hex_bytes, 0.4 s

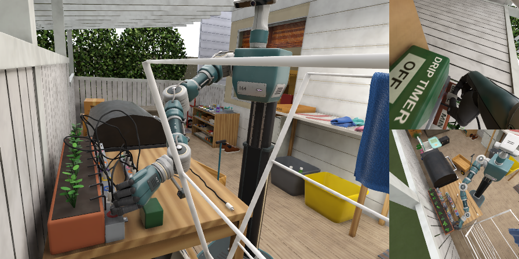R -190 346 531, -92 39 -11, 12 0 -99, 2, tips 18 33 107, 18 56 110, 6 45 63, -10 43 55, -22 42 50. Base. Camera 421, 2 25 97, 100 -6 0

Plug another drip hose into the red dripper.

8477E2810800800800FF1800800800800800800800800800800800800800800800800800800
